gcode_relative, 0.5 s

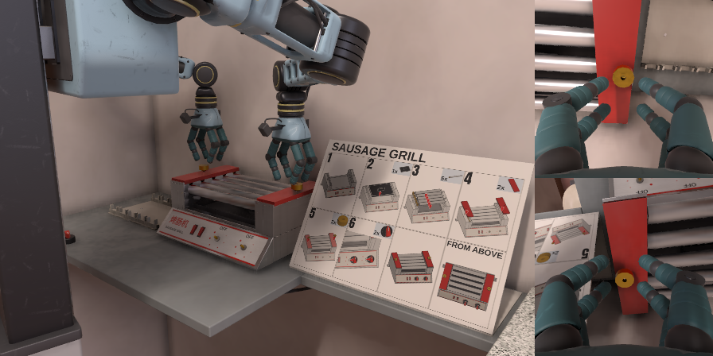R 461 66 188, 1 0 -100, -14 99 0, 33, tips 19 -25 131, 19 25 131, -19 25 131, -19 -24 131. L 420 386 186, 0 0 -100, -30 95 1, 33, tips 18 24 131, 19 -25 131, -19 -24 131, -19 24 131. Base. Camera -187 -763 445, 56 79 -24, 82 -58 -1

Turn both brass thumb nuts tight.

T1 G91 G1 X0.9 Y0.2 Z-12.9 A-0.1 B0.0 C-1.0 S33.1
T2 G91 G1 X0.0 Y-0.8 Z-11.0 A-0.1 B0.0 C-1.0 S30.8
T2 M100 (thumb) 0.0 -1.4 -0.7
T2 M100 (index) 0.0 1.1 -0.4
T2 M100 (middle) 0.0 1.4 -0.1
T2 M100 (ring) 0.0 -1.4 -0.1
